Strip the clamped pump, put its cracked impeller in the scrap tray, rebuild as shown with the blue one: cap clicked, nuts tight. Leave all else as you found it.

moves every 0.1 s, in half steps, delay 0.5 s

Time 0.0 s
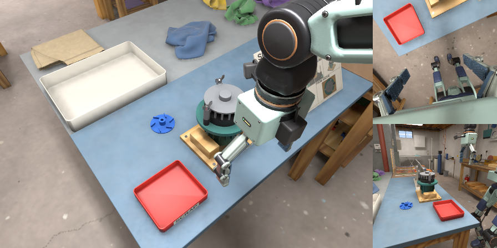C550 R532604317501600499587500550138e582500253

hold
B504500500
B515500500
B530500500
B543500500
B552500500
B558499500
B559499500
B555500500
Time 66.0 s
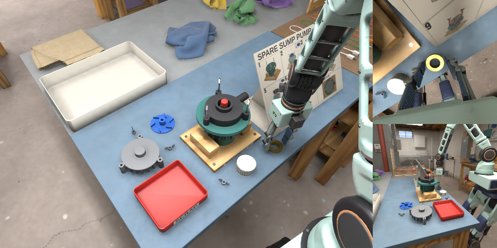C550 R571665376500600500596500529059e563517335

R452412493
R447418497
R442422500
R436424505
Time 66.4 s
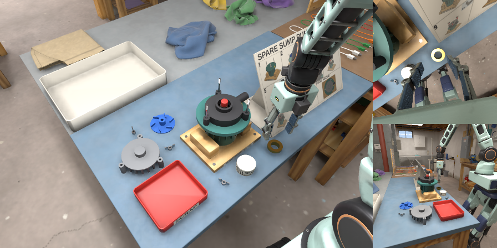C550 R568649374500600501596500529067e562509323

R429428511
R424438522
R421450530
R424472540
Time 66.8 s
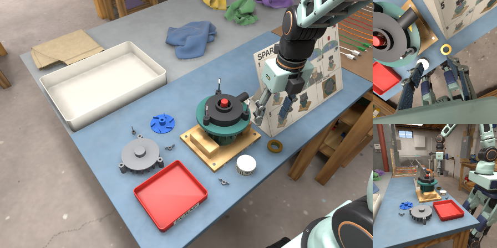C550 R557630373500600501596500529067e561503307

R436498543
R449528541
R464554536
R480566523
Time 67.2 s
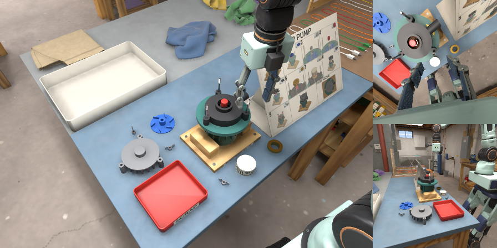C550 R541615377500600501596500529067e561501301

R492564511
R499554503
R500536500
R500520500
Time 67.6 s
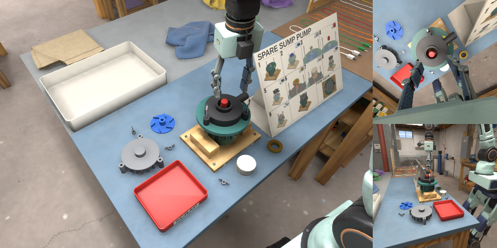C550 R528619386501600500596499529067e552506313

hold
hold
hold
hold
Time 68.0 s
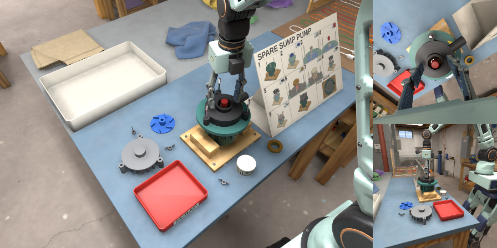C550 R527630387500600500596500529067e548510318

R501500497500500500470
hold
hold
hold
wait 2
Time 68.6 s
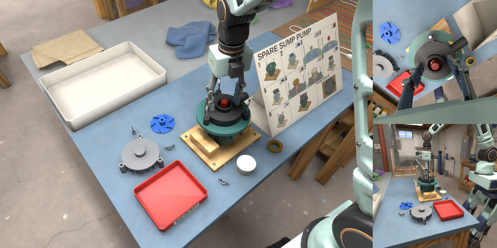C550 R527631387500600500596500529067e548510319

R500496500
R500478500
R500454500
R500438500
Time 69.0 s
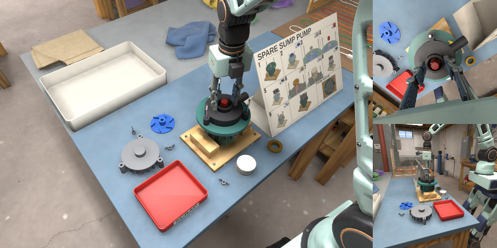C550 R527631387500600500596500529050e549510318

R500432500
R500428500
R499426503
R495424512
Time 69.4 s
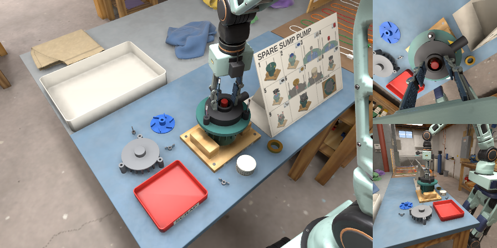C550 R527629387500600500596500529050e549509318

R486426525
R471440550
R458460572
R451492587
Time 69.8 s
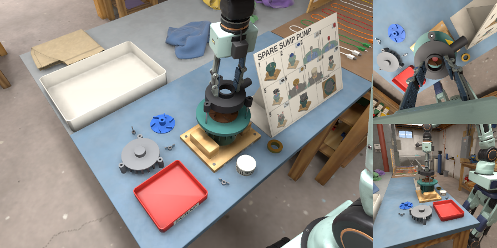C550 R527614387500600500596500529050e552506312

R449520590
R452548584
R457566575
R466582562
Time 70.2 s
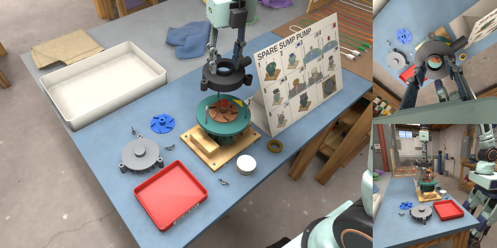C550 R523598393500600500596500529050e552506313

R473590549
R478598540
R480604532
R484608526
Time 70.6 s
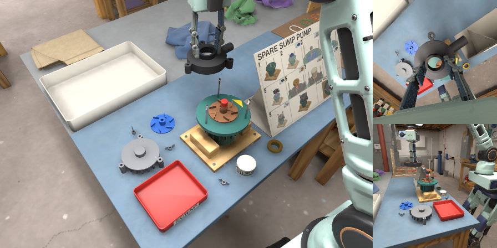C550 R511604414501600499596499529050e540523335

R489606519
R494608514
R496606509
R496594506
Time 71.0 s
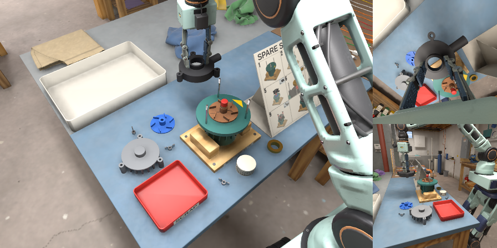C550 R506621423501600500596499530050e536533343

R499578503
R500560500
R500540500
R500518500
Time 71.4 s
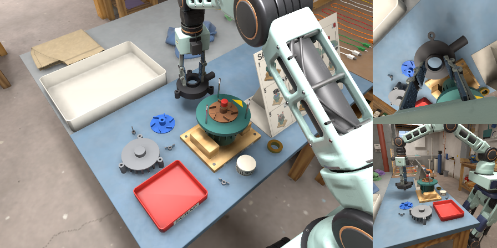C550 R503648428501600500596500530050e532548352

R500504500
hold
hold
R500502500500500500514
